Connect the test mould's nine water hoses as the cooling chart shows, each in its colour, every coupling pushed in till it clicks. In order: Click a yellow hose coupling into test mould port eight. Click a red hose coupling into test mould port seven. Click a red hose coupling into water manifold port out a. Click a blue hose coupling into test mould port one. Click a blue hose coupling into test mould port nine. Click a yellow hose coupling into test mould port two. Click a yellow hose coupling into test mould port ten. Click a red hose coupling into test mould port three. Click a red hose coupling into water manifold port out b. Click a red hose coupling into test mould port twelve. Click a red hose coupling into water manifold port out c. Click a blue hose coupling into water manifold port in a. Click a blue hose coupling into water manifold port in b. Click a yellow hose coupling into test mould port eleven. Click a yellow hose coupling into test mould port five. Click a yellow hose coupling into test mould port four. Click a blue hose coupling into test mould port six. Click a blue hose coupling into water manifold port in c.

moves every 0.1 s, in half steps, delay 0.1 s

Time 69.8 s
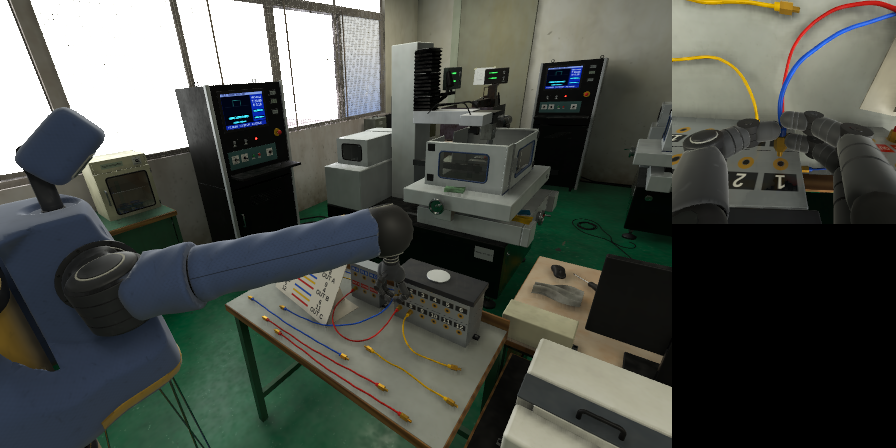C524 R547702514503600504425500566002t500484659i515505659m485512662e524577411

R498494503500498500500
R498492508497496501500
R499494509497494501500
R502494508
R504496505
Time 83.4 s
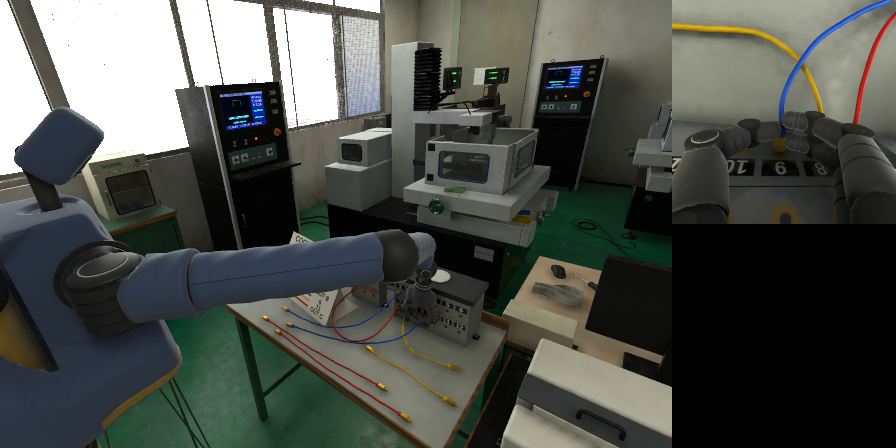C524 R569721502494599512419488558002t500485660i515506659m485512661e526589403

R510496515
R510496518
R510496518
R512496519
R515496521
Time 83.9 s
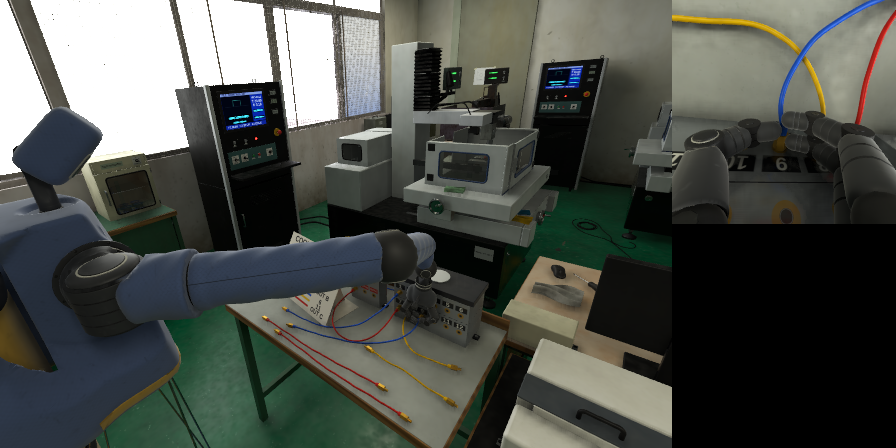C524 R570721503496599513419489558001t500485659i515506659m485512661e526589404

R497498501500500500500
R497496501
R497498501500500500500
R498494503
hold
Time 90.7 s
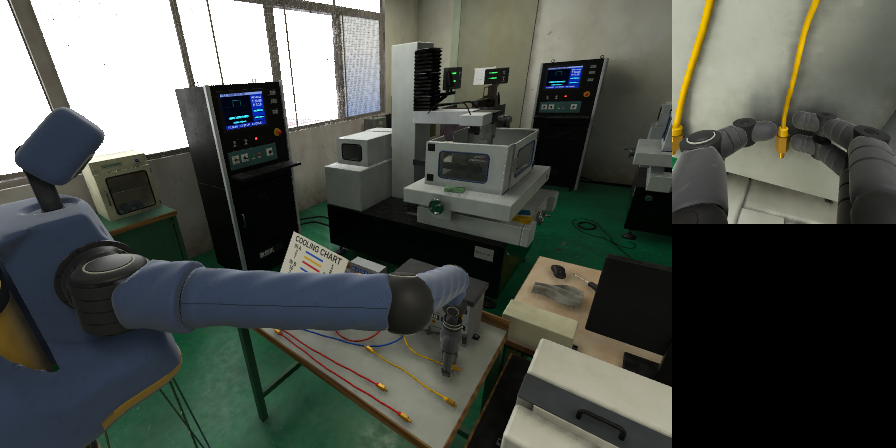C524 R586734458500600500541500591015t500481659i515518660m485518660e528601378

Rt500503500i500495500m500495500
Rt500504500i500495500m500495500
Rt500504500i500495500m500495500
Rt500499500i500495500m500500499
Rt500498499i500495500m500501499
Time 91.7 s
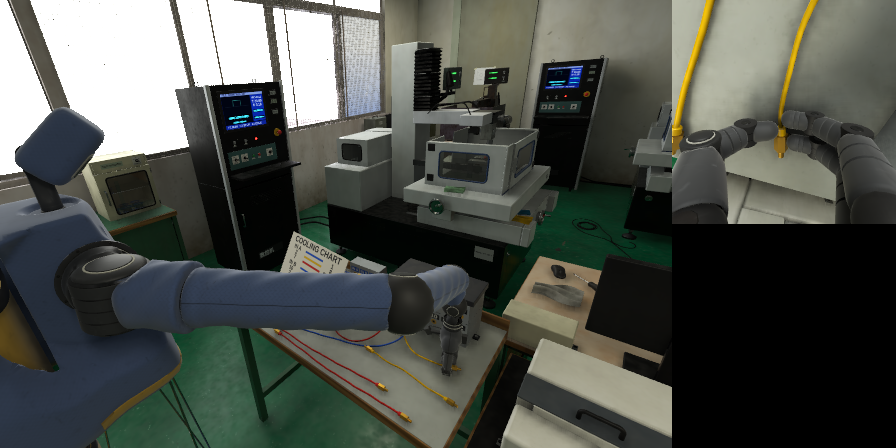C524 R586734458500600500541500591006t500482659i515507661m485515660e528601378

R496478500
R498462499
R498444499501498498500e502472497
R497424501501488498500t500503499
R497404501501474498500
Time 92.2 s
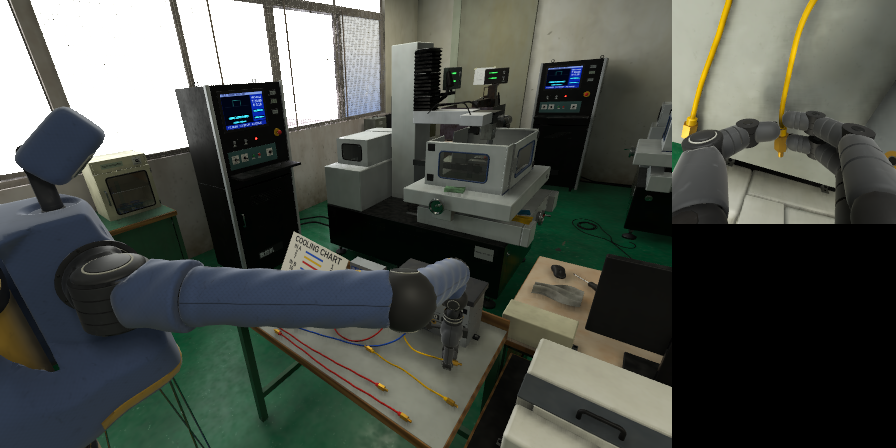C524 R586725458500600501540499592004t500484658i515507660m485514660e528597375

R495394501501460498500
R490390505504452498500
R473398521504446498500
R456414539505442499500t500503499e498458499
R439438559505438499500i500496498m500497499e500464516
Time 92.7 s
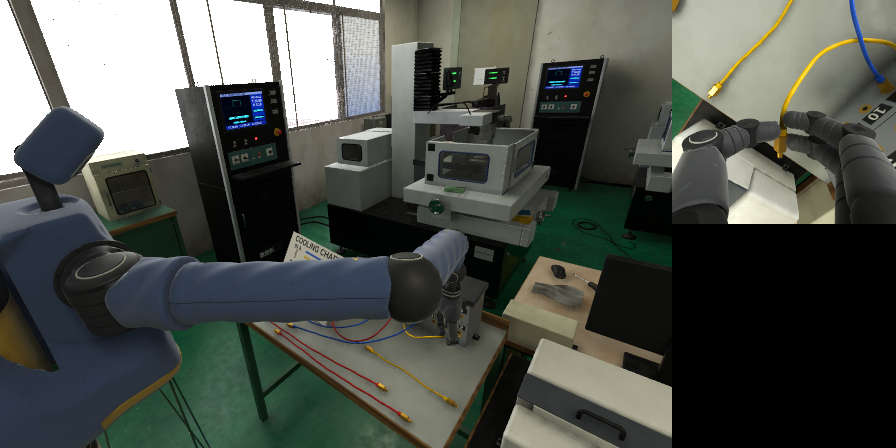C524 R583700461502600505500495600004t500484658i515508661m485514660e528584367

R429464572505438499500t500504498
R421484576504438500500t500505498i500495497m500496498
R420494575506440501500
R422494575506444501500t500506497i500495497m500495497e502494543
R422494575506450501500i500494497m500494497e502494548
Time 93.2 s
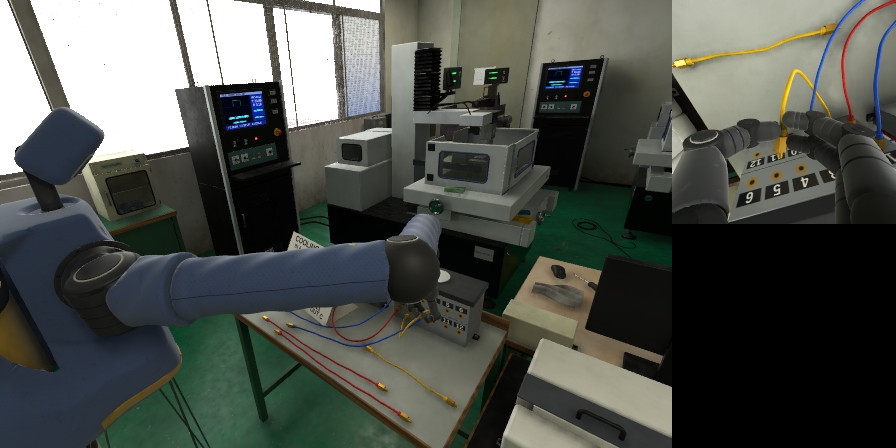C524 R564693479499599510447491585003t500485658i515507660m485514660e528578372

R428498578505458503500t500506497e502502559
R440510585503470502500t500507497i500494497e501506573
R469522579502482501500t500508496m500493497e499512579
R504532563i500494496
R523532544502498501500t500509495i500493496m500492496
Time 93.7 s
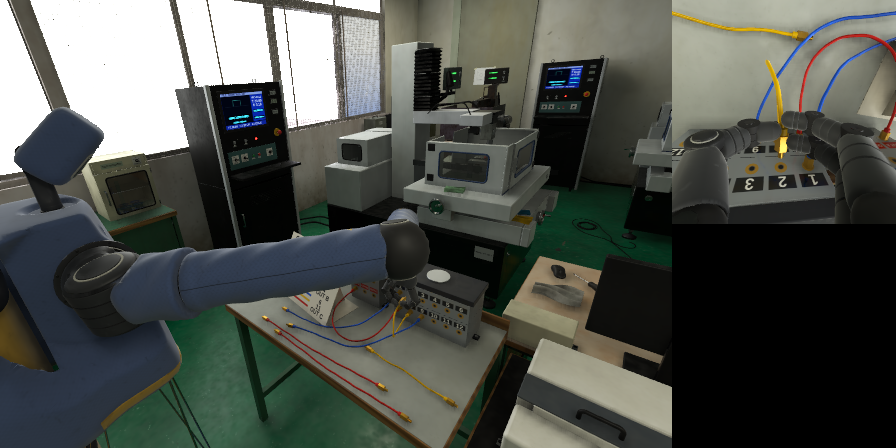C524 R551697500495599511425488565002t500485659i515506660m485514661e528577388

R523522528m500491496
R512510512i500492496
R502498504t500510494m500490495
Ri500492495
Rt500511494i500492495m500489495
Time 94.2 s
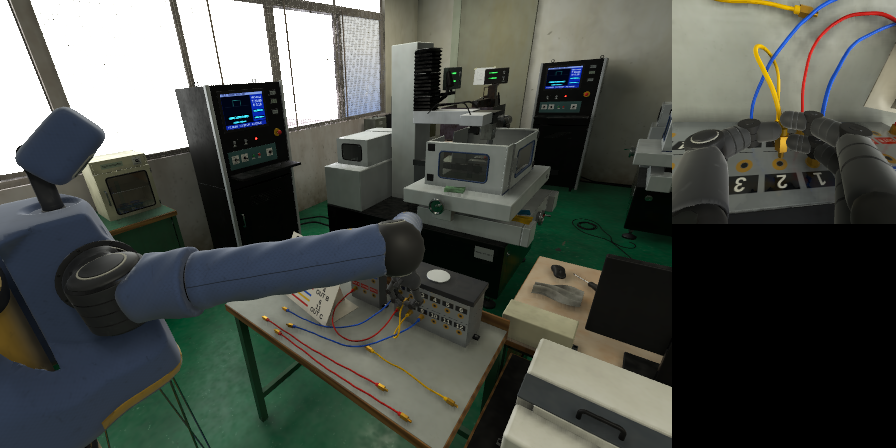C524 R555701505494599512425487565001t500485659i515505660m485514661e527580397

R497498501t500512493m500489494
hold
Rt500513493i500491495m500488494
hold
Rt500514492i500490494m500487493
R499496502497500501500
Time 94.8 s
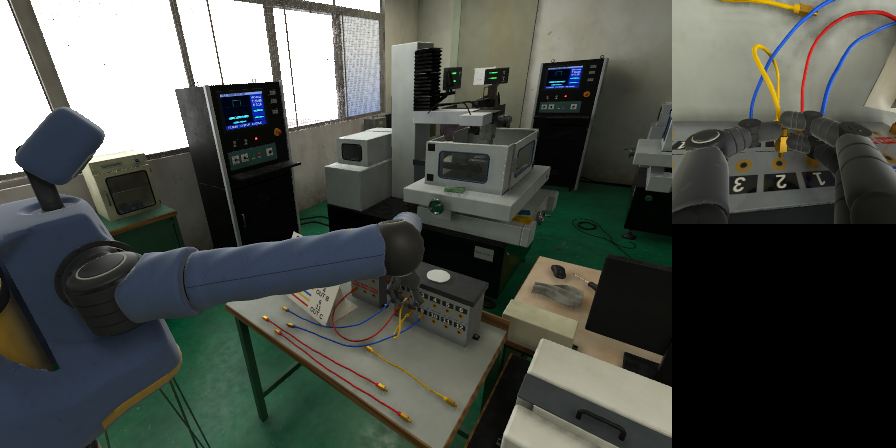C524 R555702506494599512425488565001t500486659i515504660m485514661e527581397

R504498505492498505500t500515491i500489493m500485493
R508500507491496507500
R508498507491496507500
R503494507492498505500
R501492505
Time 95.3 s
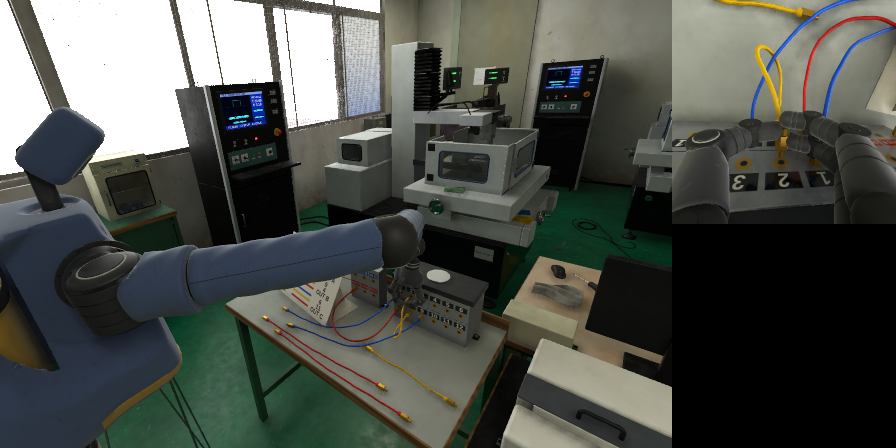C524 R557702507489599506424488564000t500486659i515504660m485514662e526581405

R501494505497500501500
R502496504
R503496507
R503496507
R504496509
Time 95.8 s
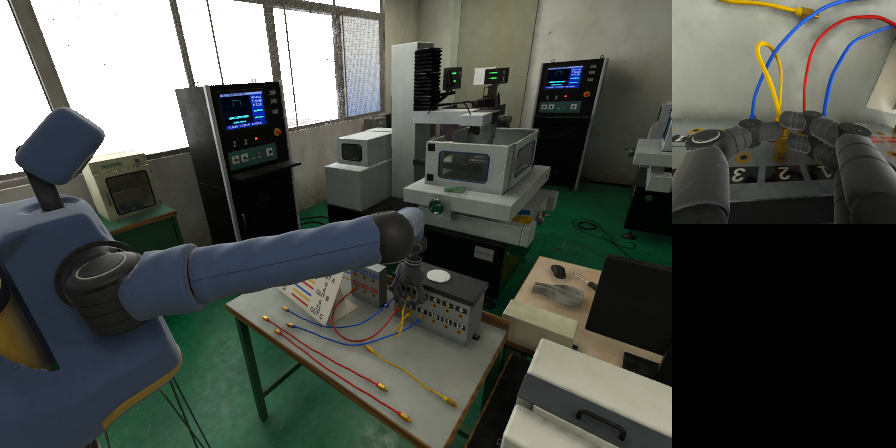C524 R559702508488599505424488564000t500486659i515504660m485514662e525580410

R505496508
R507498509
R507498511
R507498511
R509496512
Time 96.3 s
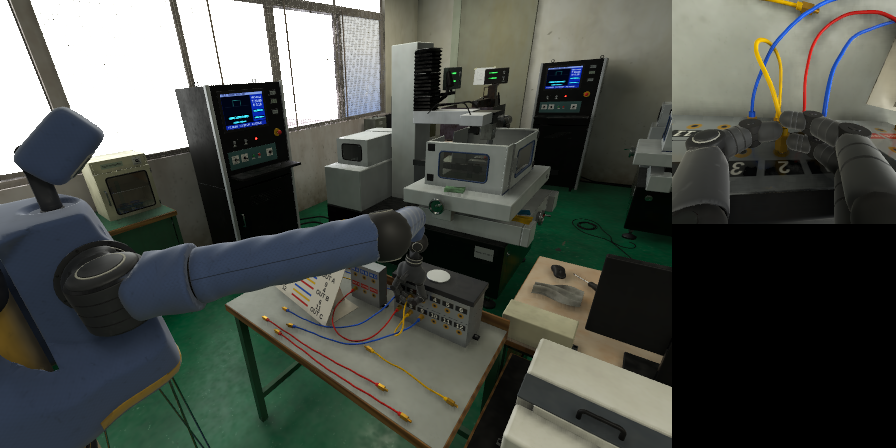C524 R560702510488599504424488564000t500486659i515504660m485514662e524581413

R511496513
R511498516
R511498516t500515490i500488492m500484491
R515496518
R498496499
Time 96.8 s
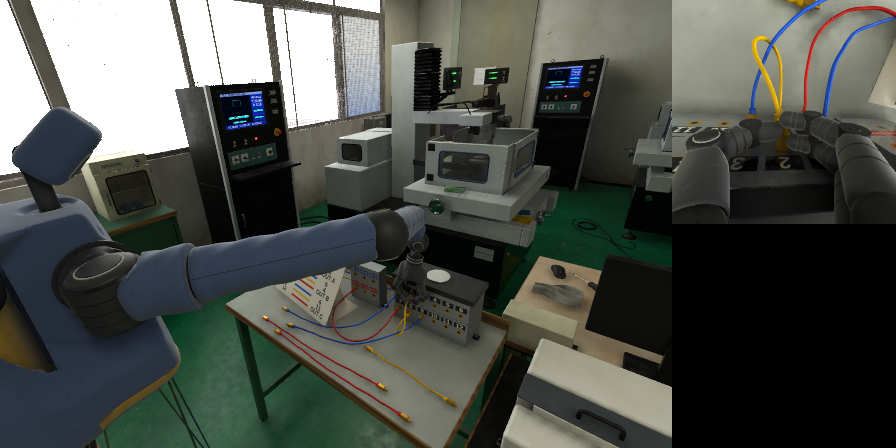C524 R561702511488599504424488564000t500487659i515504660m485514662e524582415

hold
hold
hold
R498496503
hold
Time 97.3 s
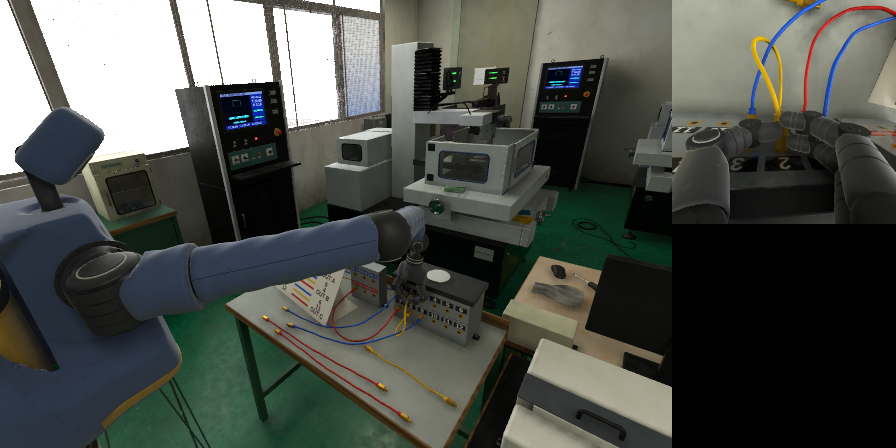C524 R561702511489599505424488564000t500486659i515504660m485514662e524581414

R497496501
R497496498
R495496497
R493496496
hold
hold
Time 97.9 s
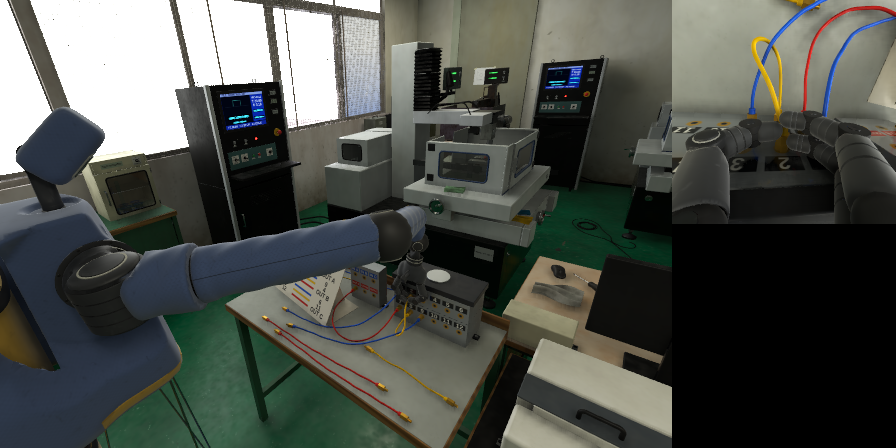C524 R561702511489599505424488564000t500486659i515504660m485514662e524581413

R496494500
hold
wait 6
R496496500
Rt500510493i500495495m500489494
Rt500499497i500508498m500500497
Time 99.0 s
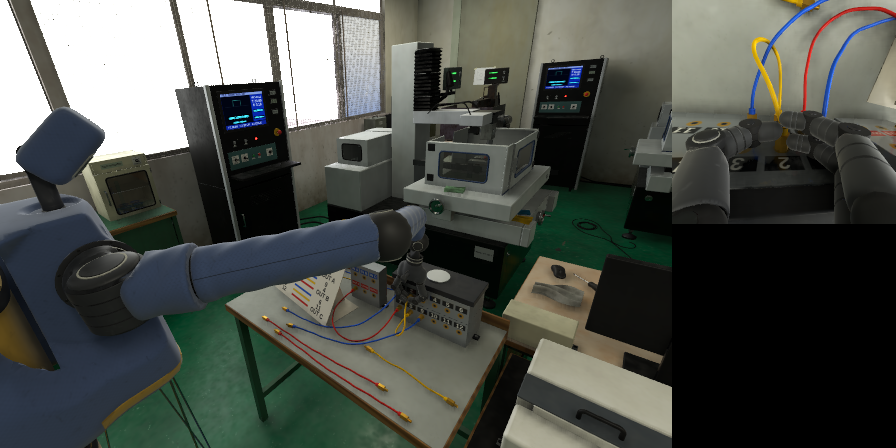C524 R561702511488599504424488564000t500486659i515504660m485514662e524581413

Rt500490500i500517499m500508498
Rt500489501i500518500m500510499
Rt500490501m500509500
Rt500496500i500506501m500504501
Rm500501500
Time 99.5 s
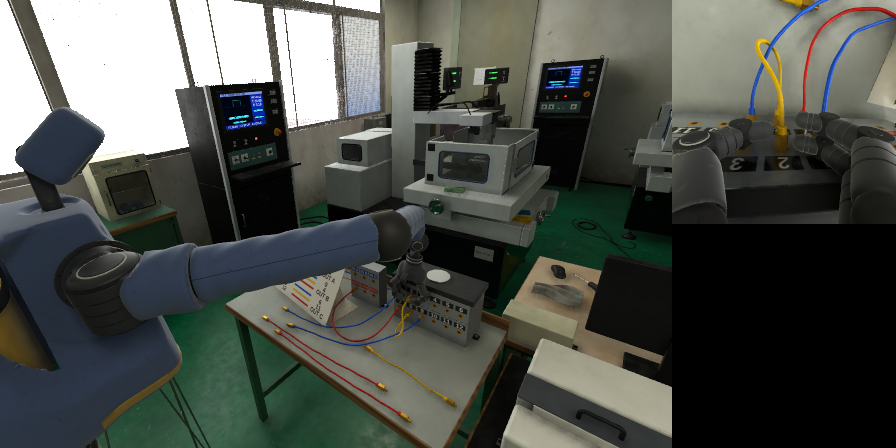C524 R561701511488599504424488564025t500475659i515523660m485523660e524581413

hold
Rt500501500
R497496498
R490496489
R480496479
R471490466
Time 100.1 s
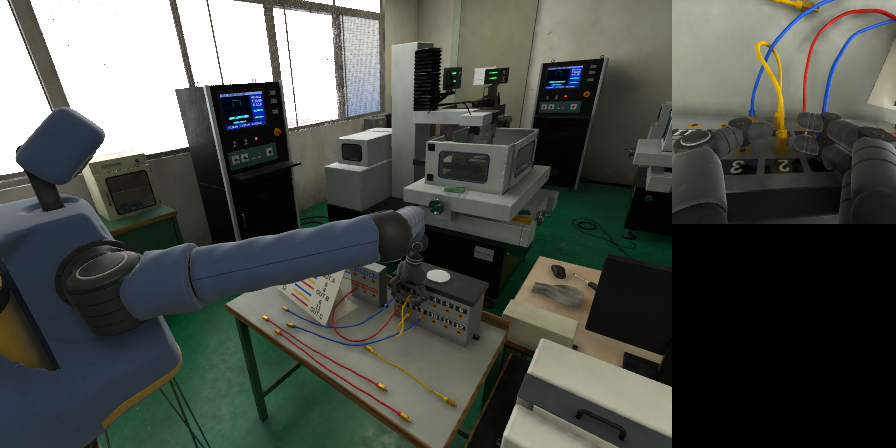C524 R560702510489599504424488564025t500476659i515523660m485523660e524581412

R460480457
R448462448500492500500
R437452439500482500500
R431464440499462497500e503470444
R431488444498442496500
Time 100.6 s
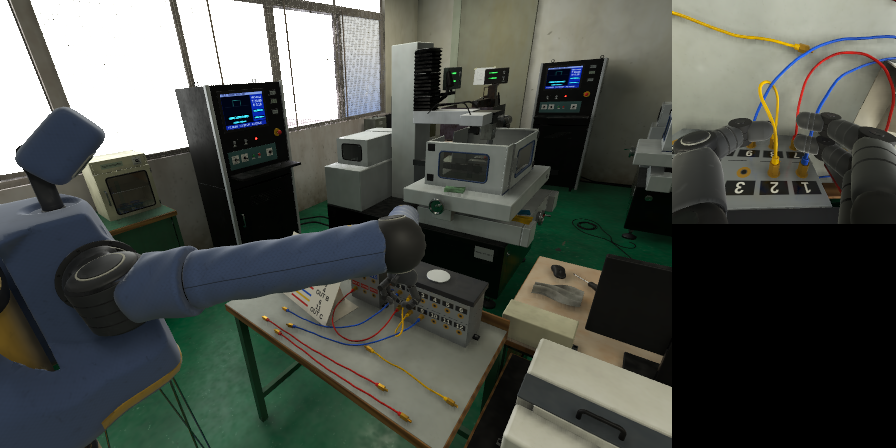C524 R548694496490599504419489557025t500476659i515523660m485523660e527577395

R435504454498430496500
R440510459498430496500
R445516463500430496500e499492486
R449520465500430496500e500496484
R455528466503430495500e500502484
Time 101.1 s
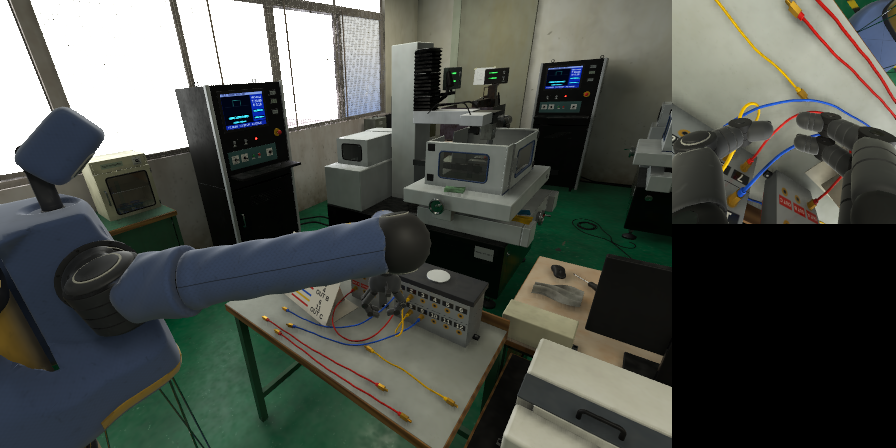C524 R533697485495600498400495499025t500476659i515523660m485523660e527572386

R457538470503430495500e501508487
R463552476502430497500e502516492
R469564481504432498500e503524495
R479576488504444498500e503532502
R488582493504460498500
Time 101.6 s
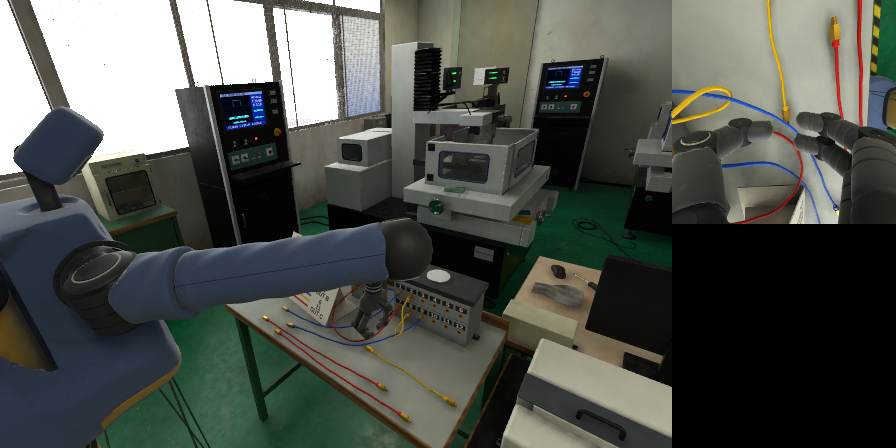C524 R524711478499600499420499440025t500476659i515523660m485523660e527574383

R495568497503478499500e503550502
R497544498e502550497
R498518499e502540489
R497502501e500520496
hold
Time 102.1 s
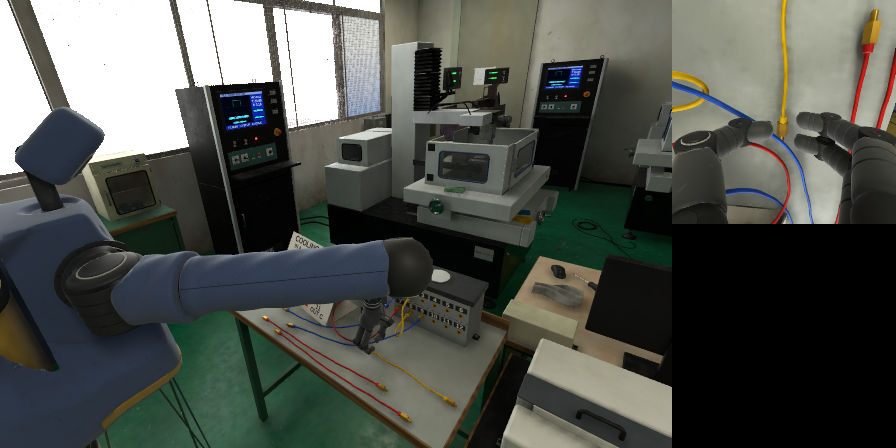C524 R524724478500600500429500429025t500476659i515523660m485523660e528584384

R496498500
hold
hold
hold
R497508501
R496520502
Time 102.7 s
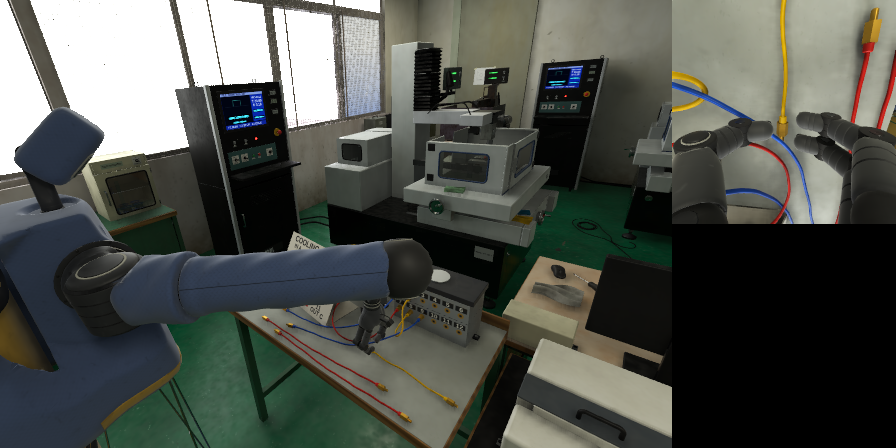C524 R523725478500600501429500430025t500476659i515523660m485523660e528585383

R495532501
R495536501
R496530500
R498518499
R498508499
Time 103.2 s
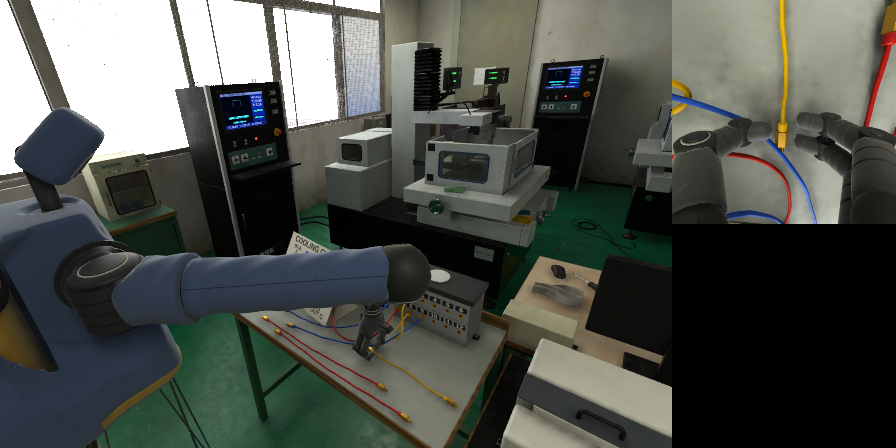C524 R523733478500600500429500430025t500476659i515523660m485523660e528589386

hold
hold
hold
Rt500505500i500495500m500495500
hold
Ri500495500m500495500
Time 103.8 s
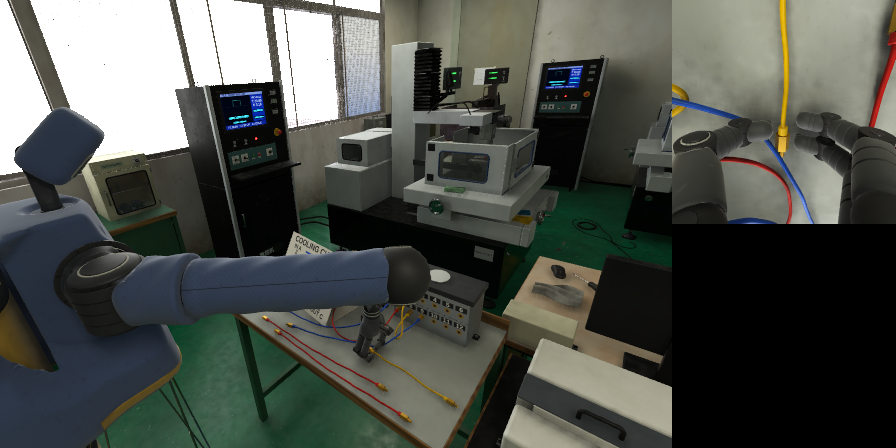C524 R523734478500600501429500430024t500476659i515523660m485523660e528590386

Rt500504500i500495500m500495500
Ri500495500m500495500
Rt500504499i500495500m500495500
Rt500504499i500495500m500495500
Rt500504500i500495500m500499500
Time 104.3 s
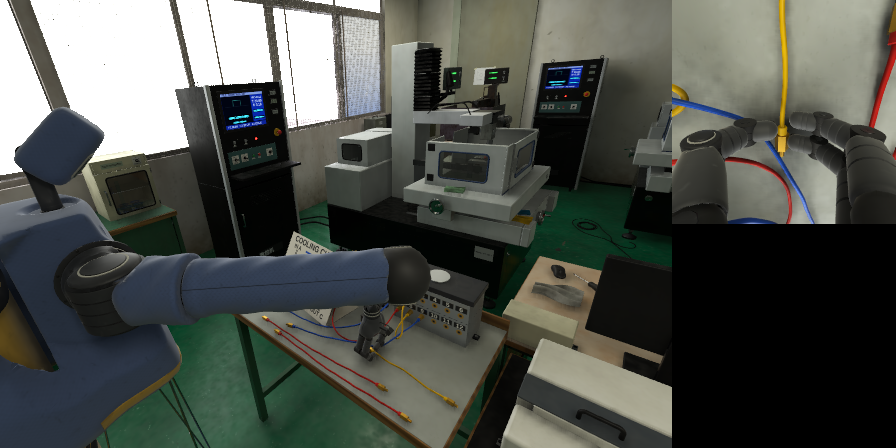C524 R523734478500600501429500430011t500481659i515515660m485515660e528590386

Rt500499500i500495500
Ri500495499
Ri500495500m500500499
Ri500495500
Ri500495500
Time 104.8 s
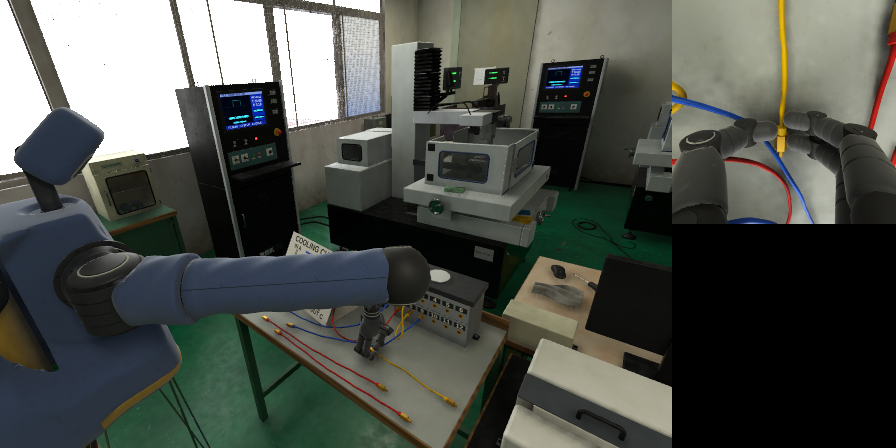C524 R523734478500600501429500430007t500481659i515508660m485514660e528590386

Rt500505498i500498498m500497499
R497492501
R497480501
R498462499t500504498m500497499
R497444498500504500500i500497499
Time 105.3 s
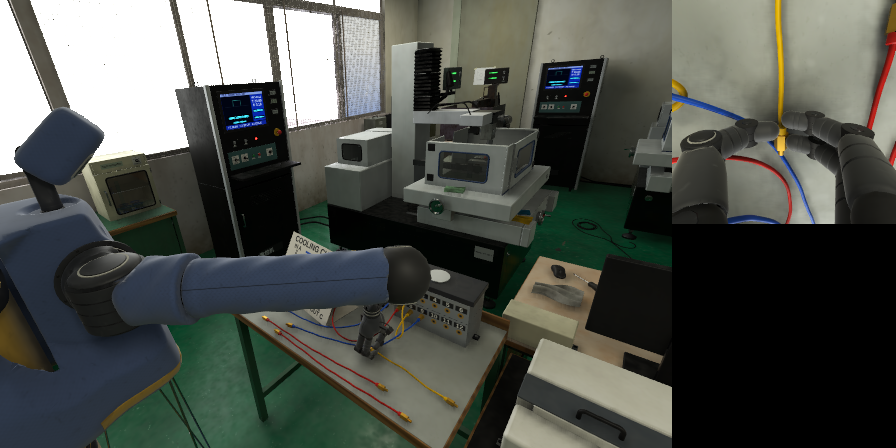C524 R523733478500600501429500430004t500483658i515507660m485514660e528589386

R498422499499516502500t500504498i500497498e499464486
R497402501498534503500t500505498i500496498m500496498e499456483
R506392501498548503500e498458476
R516392500497558505500t500506498i500495498m500495498e499466471
R538406502499564506500t500506497i500495497m500494498e497472477
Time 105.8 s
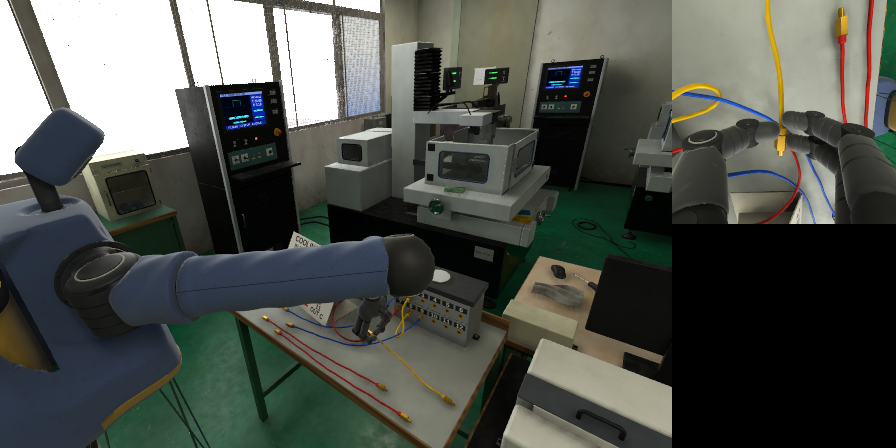C524 R524712478498600501416499446003t500484658i515506660m485513660e528580379

R563428503499568506500t500507497i500494497m500494497
R581454502500568507500t500507496m500493497
R590474502500568507500t500508496i500493497
R594492503501568505500i500493496m500492496
R597496505502568504500t500509495e502518508
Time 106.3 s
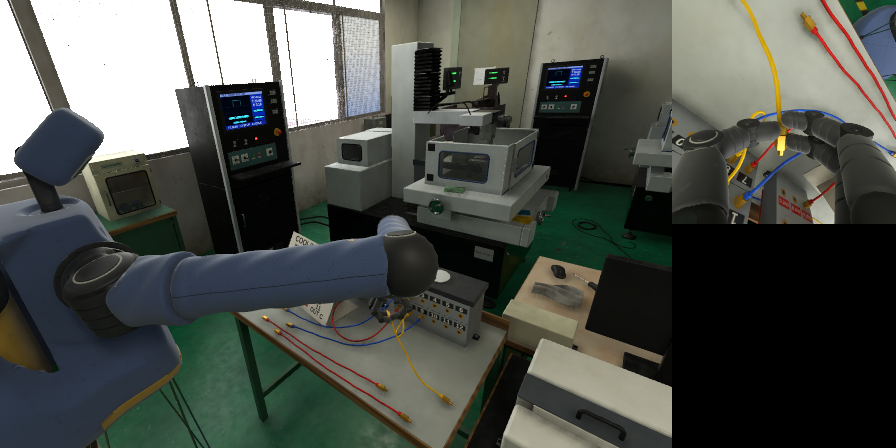C524 R541696479493600504400493504002t500484659i515506660m485513661e528577374

R597508505502566504500t500510495i500492496m500491496e503520511
R594526510503562502500t500510494i500492495e503530523
R579552520504552500500t500511494m500490495e503544534
R558574528503538499500i500491495m500489495e503552549
R538584530502524497500t500512493i500491494m500489494e501552552
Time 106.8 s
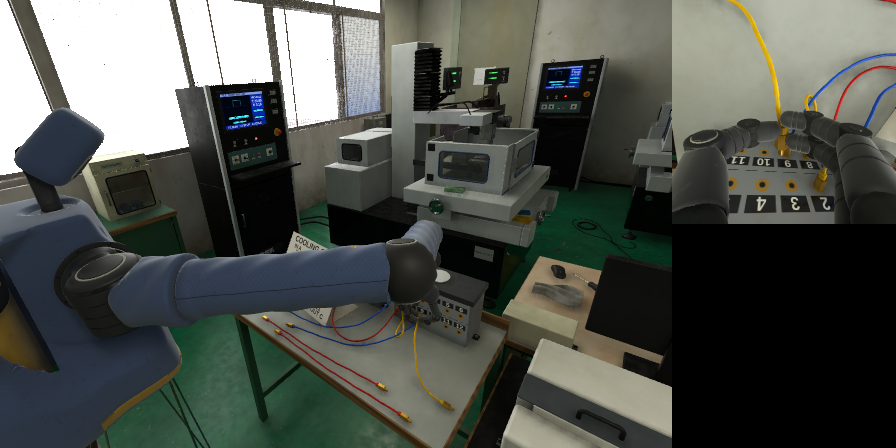C524 R564700481492599510417488554002t500485659i515505661m485513661e528583379

R523578528502510497500i500490494m500488494
R516556524t500513492
R514534520
R508516514t500514491i500490493m500487493
hold
